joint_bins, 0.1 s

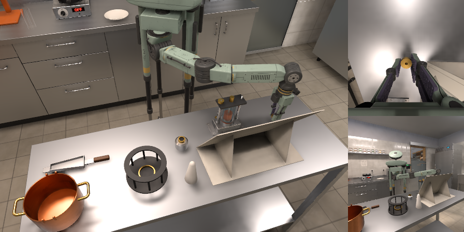R joints -46 99 -88 49 -85 97 -27, 452 638 35, 0 0 -100, 85 52 0, 24. Torso joints 617. Base. Camera 1381 363 886, -68 -17 -72, -24 97 0

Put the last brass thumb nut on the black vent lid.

131 132 131 130 130 133 107 34 128 128 128 128
